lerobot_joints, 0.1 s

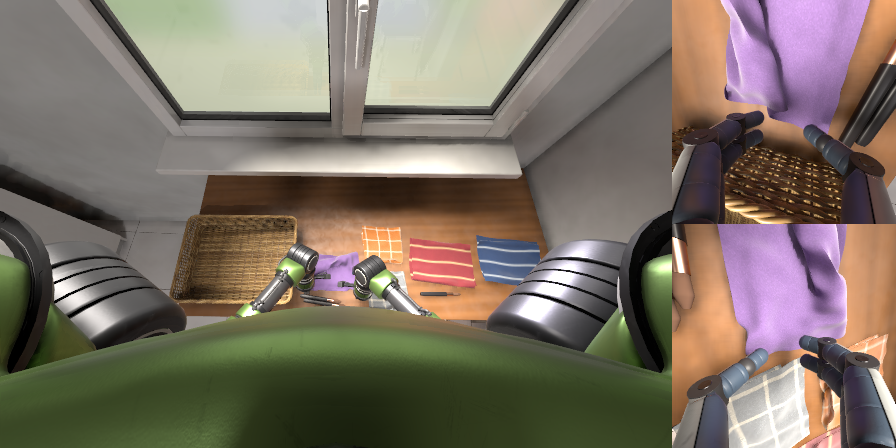R joints -39 -25 95 16 -84 35, 236 -80 40, 34 8 -94, 94 -3 34, 34, tips 0 -26 145, 12 25 146, -12 25 146. L joints -34 -21 94 12 -96 33, 253 107 47, 26 3 -97, -97 1 -26, 43, tips 0 30 145, 12 -30 146, -12 -30 147. Torso joints 786. Base. Head 0 69. Camera 86 0 1016, 36 0 -93, 0 -100 0
{"right_j1.pos": -39.3, "right_j2.pos": -24.5, "right_j3.pos": 95.3, "right_j4.pos": 16.4, "right_j5.pos": -83.9, "right_j6.pos": 34.8, "right_grip.pos": 27, "right_thumb_x.pos": 0.0, "right_thumb_y.pos": -26.1, "right_thumb_z.pos": 145.0, "right_index_x.pos": 11.5, "right_index_y.pos": 24.7, "right_index_z.pos": 146.1, "right_middle_x.pos": -11.5, "right_middle_y.pos": 24.7, "right_middle_z.pos": 146.2, "left_j1.pos": -33.6, "left_j2.pos": -20.7, "left_j3.pos": 94.2, "left_j4.pos": 12.1, "left_j5.pos": -95.7, "left_j6.pos": 32.7, "left_grip.pos": 34, "left_thumb_x.pos": 0.0, "left_thumb_y.pos": 30.3, "left_thumb_z.pos": 145.4, "left_index_x.pos": 11.5, "left_index_y.pos": -29.8, "left_index_z.pos": 146.4, "left_middle_x.pos": -11.5, "left_middle_y.pos": -30.1, "left_middle_z.pos": 146.6, "t1.pos": 786.3, "forward.pos": 0.0, "left.pos": 0.0, "turn_left.pos": 0.0, "pan.pos": 0.0, "tilt.pos": 68.7}

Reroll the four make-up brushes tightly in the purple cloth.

{"right_j1.pos": -37.5, "right_j2.pos": -21.8, "right_j3.pos": 93.7, "right_j4.pos": 17.7, "right_j5.pos": -90.3, "right_j6.pos": 34.4, "right_grip.pos": 29, "right_thumb_x.pos": 0.0, "right_thumb_y.pos": -27.6, "right_thumb_z.pos": 145.3, "right_index_x.pos": 11.5, "right_index_y.pos": 26.1, "right_index_z.pos": 146.0, "right_middle_x.pos": -11.5, "right_middle_y.pos": 26.1, "right_middle_z.pos": 146.4, "left_j1.pos": -32.2, "left_j2.pos": -19.6, "left_j3.pos": 93.4, "left_j4.pos": 13.8, "left_j5.pos": -99.0, "left_j6.pos": 31.4, "left_grip.pos": 28, "left_thumb_x.pos": 0.0, "left_thumb_y.pos": 24.3, "left_thumb_z.pos": 144.4, "left_index_x.pos": 11.5, "left_index_y.pos": -25.8, "left_index_z.pos": 145.4, "left_middle_x.pos": -11.5, "left_middle_y.pos": -25.1, "left_middle_z.pos": 145.6, "t1.pos": 786.3, "forward.pos": 0.1, "left.pos": 0.0, "turn_left.pos": 0.0, "pan.pos": -0.1, "tilt.pos": 68.7}
